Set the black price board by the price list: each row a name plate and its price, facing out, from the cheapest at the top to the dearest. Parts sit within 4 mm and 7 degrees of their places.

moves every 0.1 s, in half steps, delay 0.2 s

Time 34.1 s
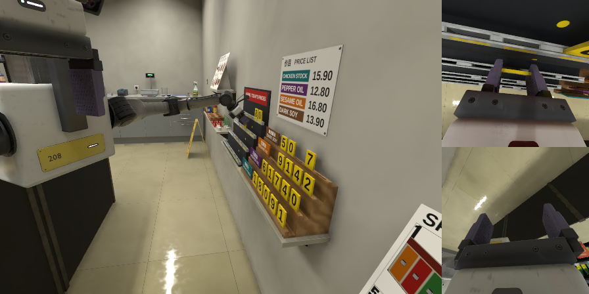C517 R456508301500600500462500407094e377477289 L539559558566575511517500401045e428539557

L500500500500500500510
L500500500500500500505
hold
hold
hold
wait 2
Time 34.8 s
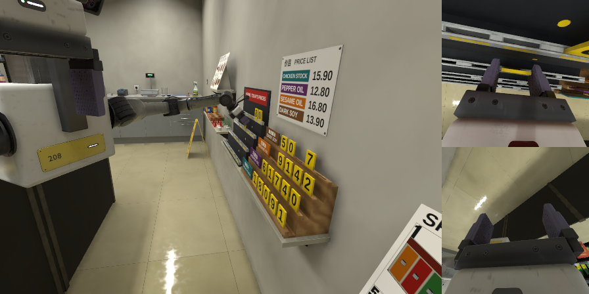C517 R456508301500600500462500408094e377477289 L539559558565575511517500401050e428539557

hold
L487484499
L471466492
L463458471e482518504
L469462446e490516502
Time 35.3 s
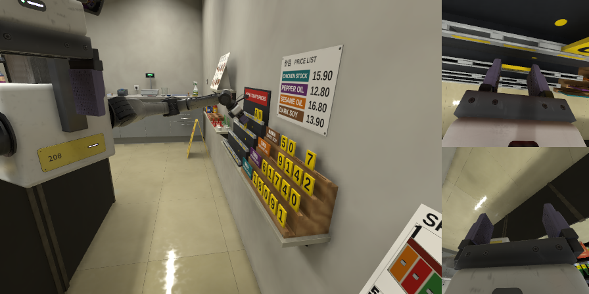C517 R456508301500600500462500407094e377477289 L536556557565575511517500401050e426540557

L486480418
L502498399
L510508391
L512508391
L511508389
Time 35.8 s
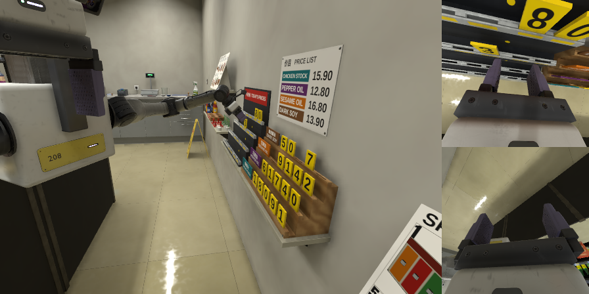C517 R456508301500600500462500408094e377477289 L533551535566575512517500401050e429539556

L510508391
L510508391
L513510393
L515510392
L517510391e564452454
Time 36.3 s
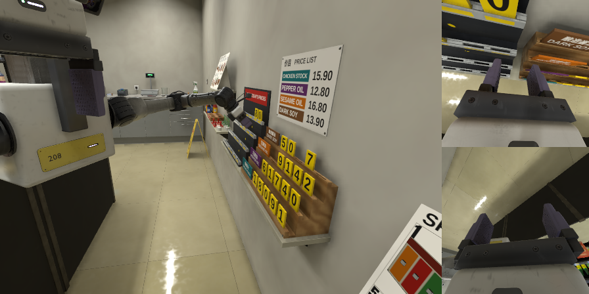C517 R456508301500600500462500407094e377477289 L536554505566575512517500401050e442529550

L519508392e566450447
L522506395499500498500e565454441
L524512395
L524512395
L526512394
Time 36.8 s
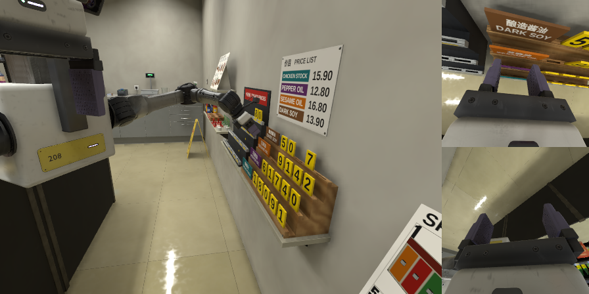C517 R456508301500600500462500407094e377477289 L542556477566574512517500401050e460517535

L527512396e561474413
L527512396e555474409
L526510398
L525512407
L524514422
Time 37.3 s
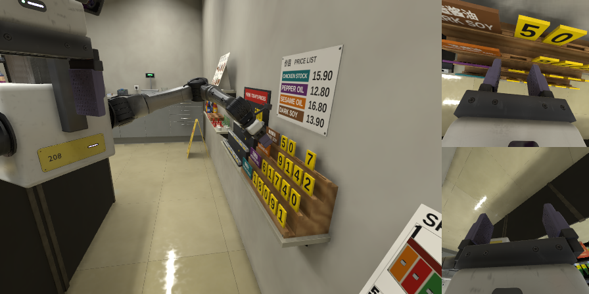C517 R456508301500600500462500408094e377477289 L549560448566574512517500402050e476510511

L523516448
L521516471
L513512489
hold
hold
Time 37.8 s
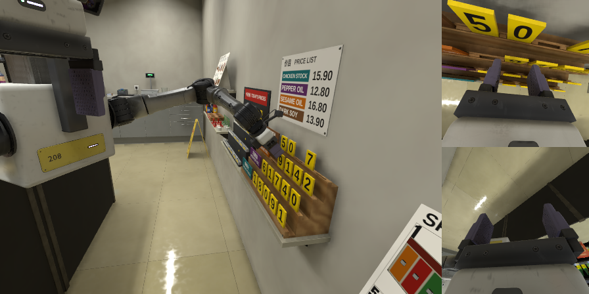C517 R456508301500600500462500407094e377477289 L555564435566574511517500401050e483512498

L500498500
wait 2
L510514505
L522528507
L524530506
L518522504e505506490
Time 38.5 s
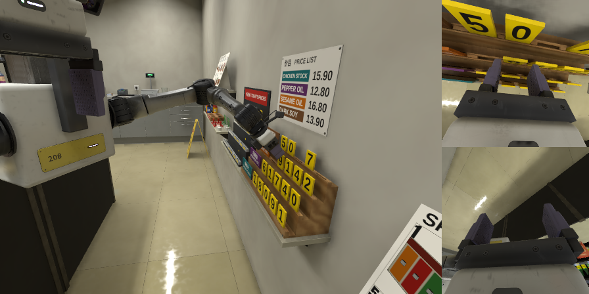C517 R456508301500600500462500408094e377477289 L556565436566574511517500401050e483514498

L513514501
L509508501
hold
L500502500
L500500500500500500488
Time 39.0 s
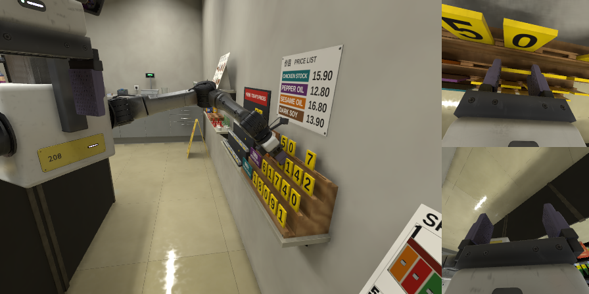C517 R456508301500600500462500408094e377477289 L560570437566574511517500401050e484515496

L500500500
hold
hold
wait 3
L500492500500500500490
L500482500
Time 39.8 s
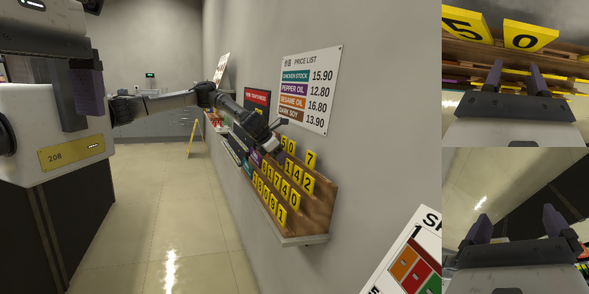C517 R456508301500600500462500407094e377477289 L560570437566574511517500401045e484515496

L500474500
L500472500
L500480500
L500492500
hold
